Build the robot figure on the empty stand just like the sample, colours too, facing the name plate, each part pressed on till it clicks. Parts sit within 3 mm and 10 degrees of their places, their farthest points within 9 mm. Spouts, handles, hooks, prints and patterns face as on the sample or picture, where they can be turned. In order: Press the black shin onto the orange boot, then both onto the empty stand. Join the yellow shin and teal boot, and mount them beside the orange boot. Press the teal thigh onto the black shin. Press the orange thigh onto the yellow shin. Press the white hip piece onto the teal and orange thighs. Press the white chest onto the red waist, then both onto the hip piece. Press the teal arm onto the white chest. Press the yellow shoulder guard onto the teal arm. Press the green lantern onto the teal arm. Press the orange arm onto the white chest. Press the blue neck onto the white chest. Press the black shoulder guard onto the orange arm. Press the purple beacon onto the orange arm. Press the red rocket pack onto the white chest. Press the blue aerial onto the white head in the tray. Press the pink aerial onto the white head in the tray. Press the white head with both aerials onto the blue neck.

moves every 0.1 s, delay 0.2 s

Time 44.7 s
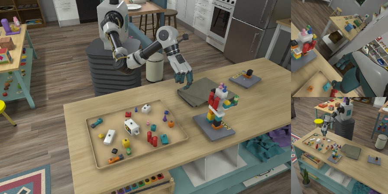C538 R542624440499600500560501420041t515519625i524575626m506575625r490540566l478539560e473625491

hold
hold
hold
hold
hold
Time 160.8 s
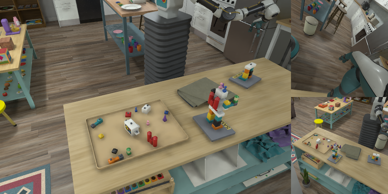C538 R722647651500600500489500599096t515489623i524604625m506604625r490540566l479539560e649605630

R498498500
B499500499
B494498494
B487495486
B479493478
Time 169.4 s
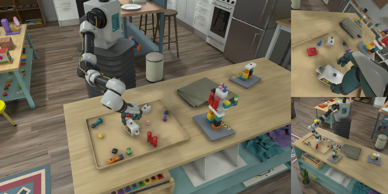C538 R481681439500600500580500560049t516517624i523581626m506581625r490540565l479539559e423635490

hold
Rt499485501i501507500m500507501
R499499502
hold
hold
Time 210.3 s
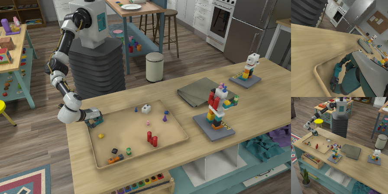C538 R430695452514598517563478575040t515510625i515586625m506545562r490542556l478542551e379633493

hold
R500490502
R500480502
R500472501500501503500
R501471501500503507500
R503479501499505511500
R504489501498508515500
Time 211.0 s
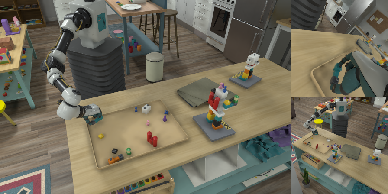C538 R430686452510598516565481574040t515510625i515586625m506545562r489542556l478542551e375629491

R505495500497510516500
R506496499496512516500
R507496498495513515500
R508495498495513514500
R509493498494514512500
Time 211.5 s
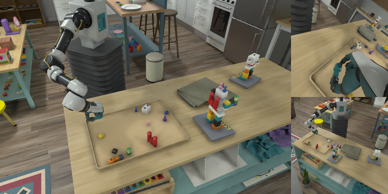C538 R432684450486598512579504561040t515510625i515586625m506545562r489542556l478542551e376629492

R509493498493514511500
R510492497492515510500
R511491497492516509500
R512490497492517508500
R512489497492517506500
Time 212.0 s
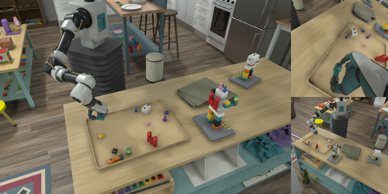C538 R436680448469595507589526537040t515510625i515586625m506545562r489542556l478542551e378632492

R513487497491517505500
R514486497491517503500
R515485497491518502500
R515485497491518500500
R514484498491518499500
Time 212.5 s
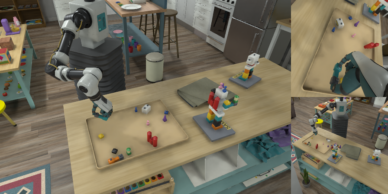C538 R443675446463593504593536505040t515510625i515586625m506545562r489542556l478542551e380634493

R514483498491518498500
R515482499491518497500
R515480499491517495500
R515479499491517494500
R514479499492517494500
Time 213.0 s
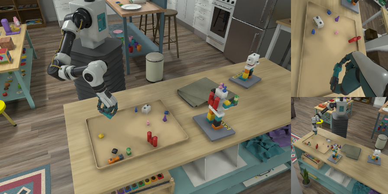C538 R451667444468595500590530470040t515510625i515586625m506545562r489542556l478542551e382636494

R514478500493516492500
R514477500493516491500
R513476500492516490500
R513476501493515490500
R513475502493514489500
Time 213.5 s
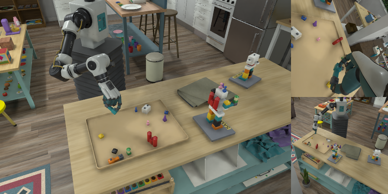C538 R459655443483598494579510440040t515510625i515586625m506545562r489542556l478542551e384638495

R512474503494514487500
R511473503494514487500
R509472503494513487500
R510472504494513486500
R510474504495512486500
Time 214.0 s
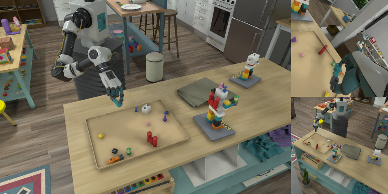C538 R465644443500599486564489424040t515510625i515586625m506545562r489542556l478542551e386640496

R507483503497508491500
R503492502
hold
hold
hold
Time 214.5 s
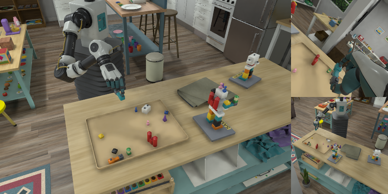C538 R468637443511598481553478418040t515510625i515586625m506545562r489542556l478542551e388642497

B503501504
B509504512
B515508521
B521511529
B526514536
B531516543
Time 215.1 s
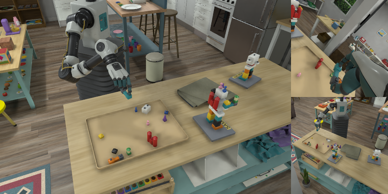C538 R483637447512597482557478421040t515510625i515586625m506545562r489542556l478542551e402642496

B535519550
B540522556
B543524561
B545525564
B547526567
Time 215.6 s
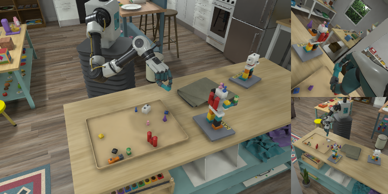C538 R535637466515598484572478434040t515510625i515586625m506545562r489542556l478542551e445642498

B549527569
B549528570
B549528570
B548527568
B547526566
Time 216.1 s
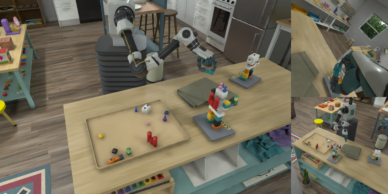C538 R598637505519598489586478454040t515510625i515586625m506545562r489542556l478542551e502642513

B544524563
B541523558
B537520552
B533518547
B528515541
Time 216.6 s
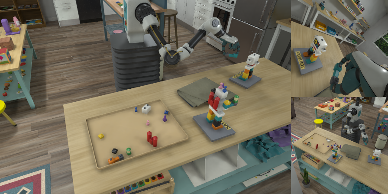C538 R643637553521598493594478475040t515510625i515586625m506545562r489542556l478542551e547642538

B523512532
B518509524
B512506516
B505502508
hold
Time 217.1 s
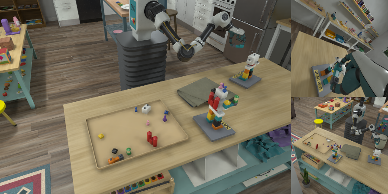C538 R661637581521598496597478487040t515510625i515586625m506545562r489542556l478542551e567641554

hold
hold
hold
hold
hold
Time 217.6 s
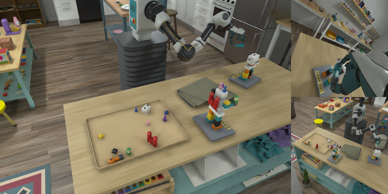C538 R660637581522598496597478487040t515510625i515586625m506545562r489542556l478542551e568642555

hold
hold
hold
hold
R508497494501505499500
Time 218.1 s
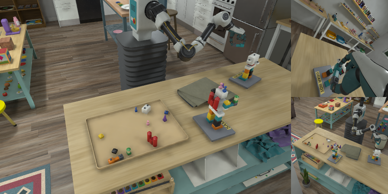C538 R660637581522598496597478487040t515510625i515586625m506545562r489542556l478542551e568642555

R516496486503511498500
R522496481504515497500
R522496481503515497500
R523497481503516497500
R524498481503518498500
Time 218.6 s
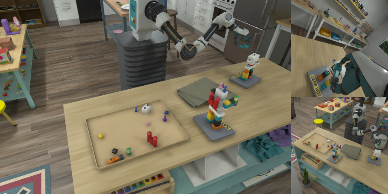C538 R668636574524597496592476469040t515510625i515586625m506545562r489542556l478542551e573643562

R524500482503519499500
R524501485503519499500
R523502491502520500500
R523502497500520502500
R523501508498519503500
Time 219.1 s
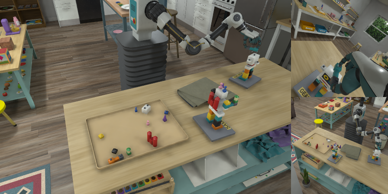C538 R681638565523597494577478440040t515510625i515586625m506545562r489542556l478542551e584641578

R523500519497517504500
R519499528495514505500
R514500530494510504500
R507505521495505502500
R501511508
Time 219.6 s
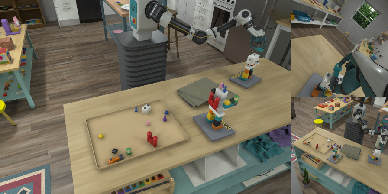C538 R692639574513598484560479423040t515510625i515586625m506545562r489542556l478542551e596629602

R498509500
hold
hold
hold
hold
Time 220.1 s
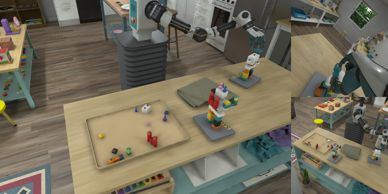C538 R692643575512598482559478422040t515510625i515586625m506545562r489542556l478542551e596629604

hold
R498497500
hold
hold
hold
R494501498501501499500
